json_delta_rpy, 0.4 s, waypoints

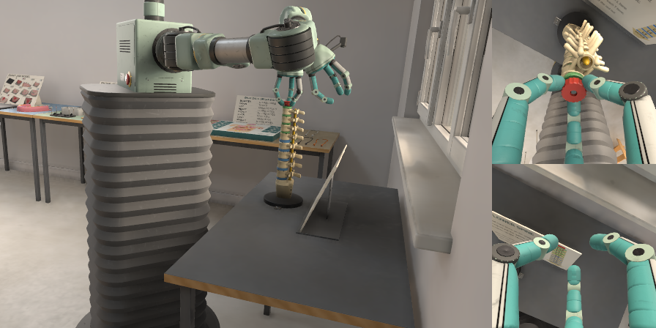R 452 -410 437, 52 -29 -80, -69 -69 -20, 44, tips 0 -30 146, 26 15 147, -26 15 146. L 484 -106 377, 0 1 -100, 26 -97 -1, 24, tips 0 19 146, 16 -11 146, -18 -10 146. Base. Camera -354 -1344 523, 47 85 -25, 88 -47 5

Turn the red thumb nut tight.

{"right": {"position": {"x": 0.0, "y": 0.1, "z": -0.1}, "thumb": {"thumb_x": 0.0, "thumb_y": -0.1, "thumb_z": 0.0}, "index": {"index_x": -0.4, "index_y": 0.1, "index_z": 0.1}, "middle": {"middle_x": 0.1, "middle_y": -0.3, "middle_z": 0.3}}, "left": {"position": {"x": 0.4, "y": -1.0, "z": -0.5}, "rotation": {"roll": -0.3, "pitch": 0.2, "yaw": -34.1}, "grip": 0.06, "thumb": {"thumb_x": 1.0, "thumb_y": -8.6, "thumb_z": -3.6}, "index": {"index_x": -9.9, "index_y": 7.1, "index_z": -5.0}, "middle": {"middle_x": 11.8, "middle_y": 6.3, "middle_z": -6.0}}}
